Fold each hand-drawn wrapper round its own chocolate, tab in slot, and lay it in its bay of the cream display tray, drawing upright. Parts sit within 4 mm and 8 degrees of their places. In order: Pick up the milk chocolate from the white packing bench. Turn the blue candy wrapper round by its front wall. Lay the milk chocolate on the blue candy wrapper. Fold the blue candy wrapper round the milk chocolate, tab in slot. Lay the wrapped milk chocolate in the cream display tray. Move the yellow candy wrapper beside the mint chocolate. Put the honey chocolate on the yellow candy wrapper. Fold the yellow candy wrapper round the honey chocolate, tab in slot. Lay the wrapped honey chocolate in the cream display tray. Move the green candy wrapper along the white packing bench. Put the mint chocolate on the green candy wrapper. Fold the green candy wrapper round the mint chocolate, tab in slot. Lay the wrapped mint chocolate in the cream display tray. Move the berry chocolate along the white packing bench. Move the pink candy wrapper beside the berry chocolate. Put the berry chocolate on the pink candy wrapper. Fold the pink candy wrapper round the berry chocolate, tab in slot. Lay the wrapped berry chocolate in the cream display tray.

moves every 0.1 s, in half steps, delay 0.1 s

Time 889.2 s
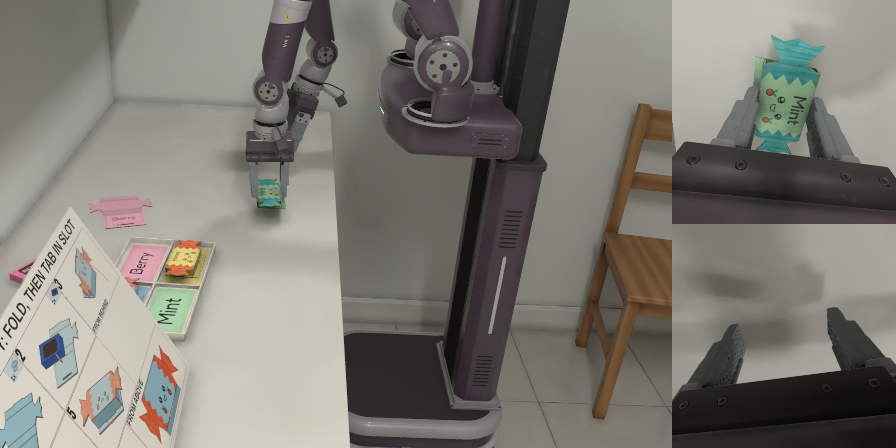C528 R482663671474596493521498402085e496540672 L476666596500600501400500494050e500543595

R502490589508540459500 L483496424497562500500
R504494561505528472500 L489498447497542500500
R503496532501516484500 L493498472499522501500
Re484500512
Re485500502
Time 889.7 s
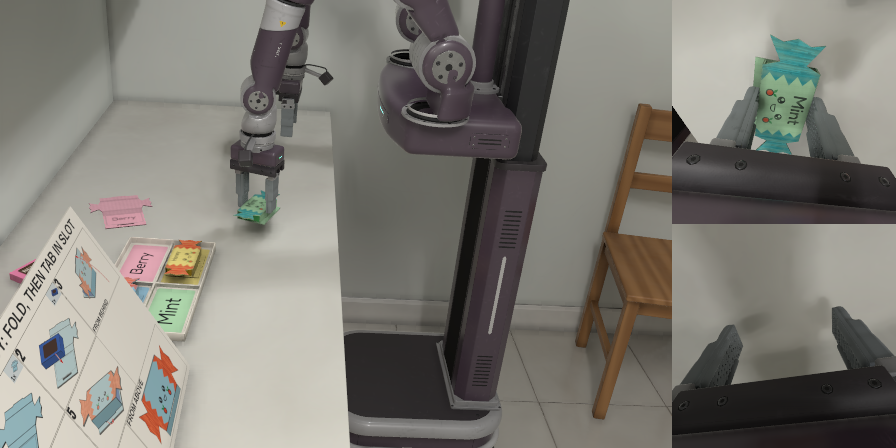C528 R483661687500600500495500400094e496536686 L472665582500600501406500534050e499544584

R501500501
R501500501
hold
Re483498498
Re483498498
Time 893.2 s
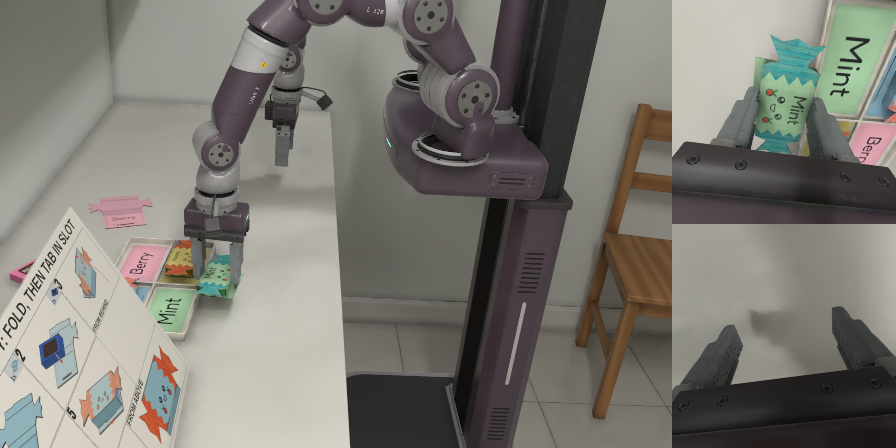C528 R483662641500600500495500400094e496536640 L461663509500600501401500510050e498547523

L481494455499488501500
L492496479499494501500
hold
hold
hold
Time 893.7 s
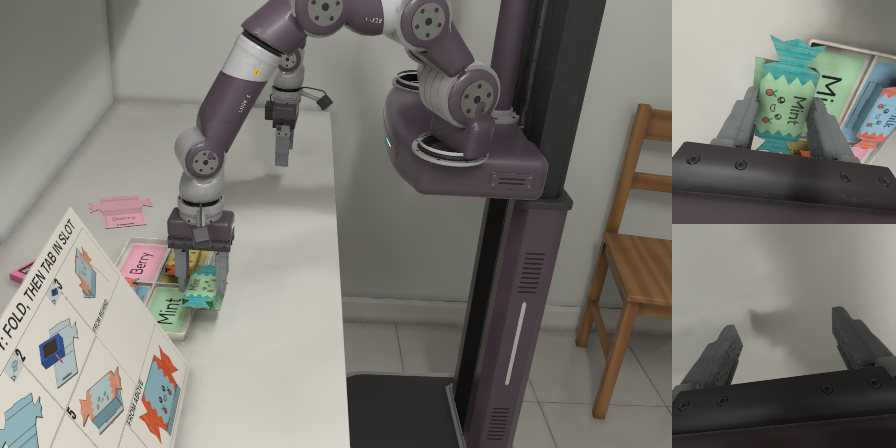C528 R483662641500600500495500400094e496536640 L458663501500600500400500503050e497550517

hold
hold
L503496500
hold
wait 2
L492500503
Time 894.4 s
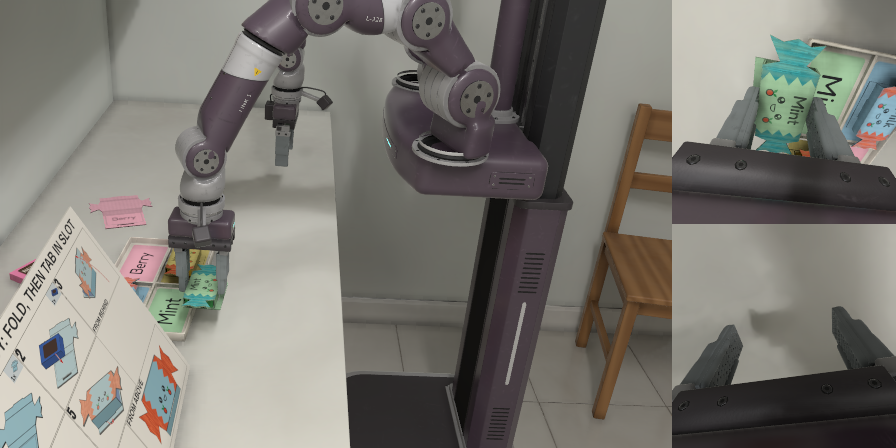C528 R483662641500600500495500400094e496536640 L458663501500600500400500503050e497550517

L480504506
L465512511
L453516516
L443518518500498500500
L446518518
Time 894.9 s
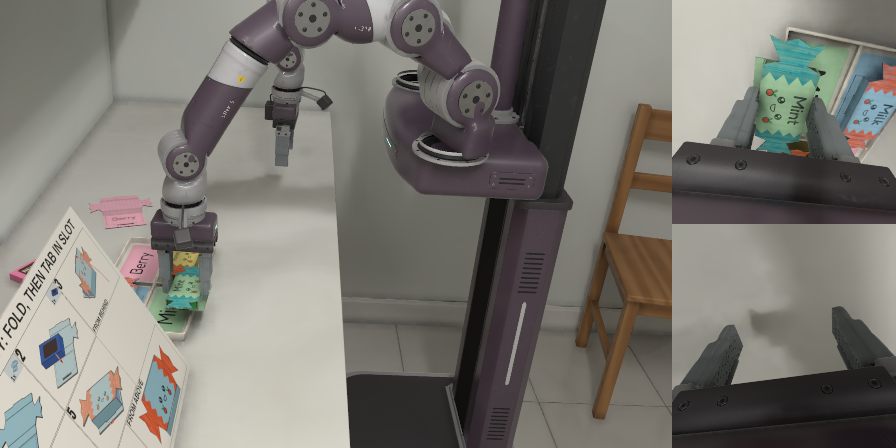C528 R483662641500600500495500400094e496536640 L451665503500600500400500503050e493555519

L461522513
L478526507
L492526503
L499522501
L501514501
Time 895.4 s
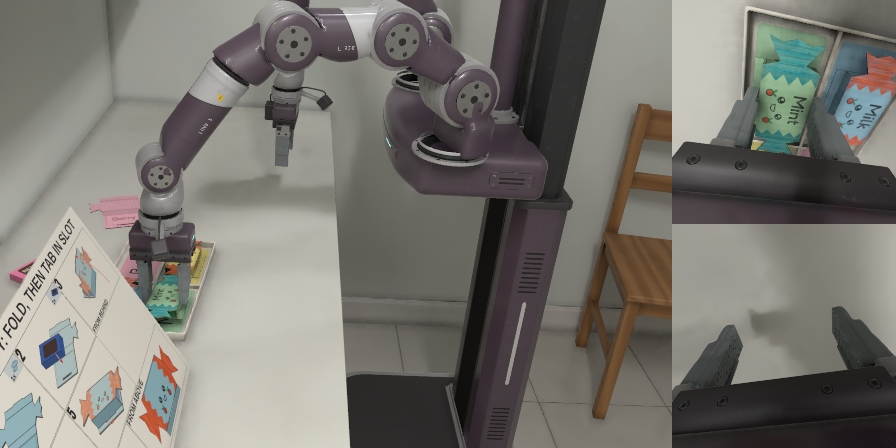C528 R483662641500600500495500400094e496536640 L442672506500600500400500502050e488564520

L501508501500500500509
hold
hold
hold
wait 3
L503490500
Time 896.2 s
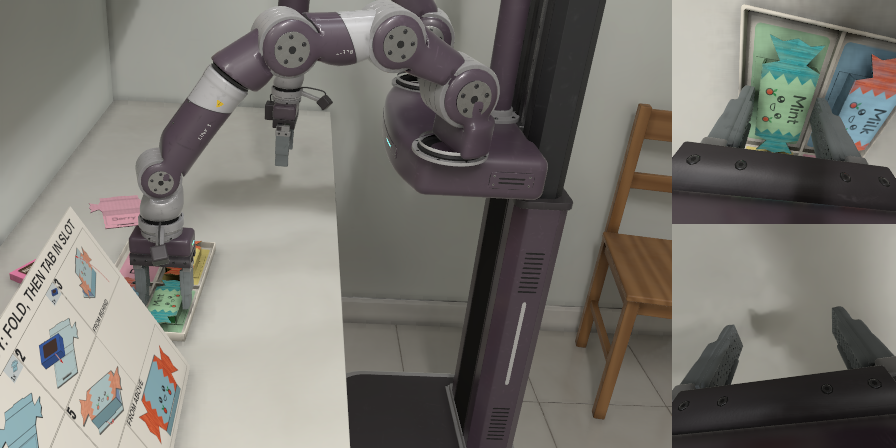C528 R483662641500600500495500400094e496536640 L442674506500600500400500502059e487566520

L503480500
L501464501
L500454500
L500458500
L503470500
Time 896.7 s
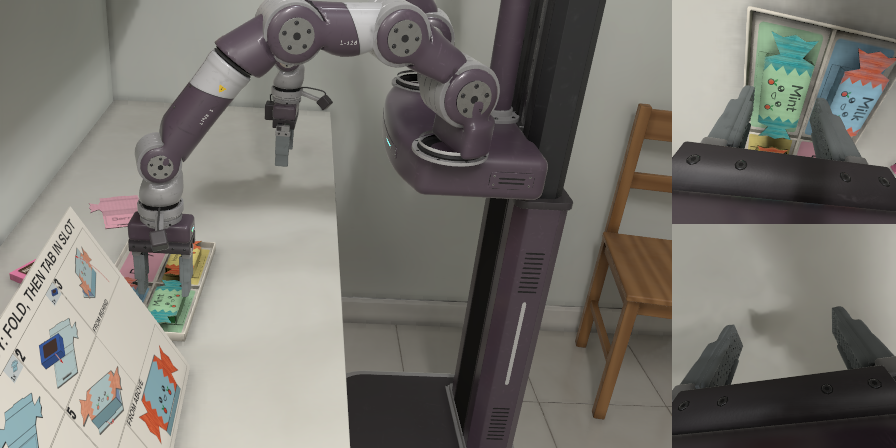C528 R483662641500600500495500400094e496536640 L442667506500600500400500502059e489562521

L501484501
hold
hold
hold
R501498496 L513496518500486500503
R498498493 L530496536499470501508
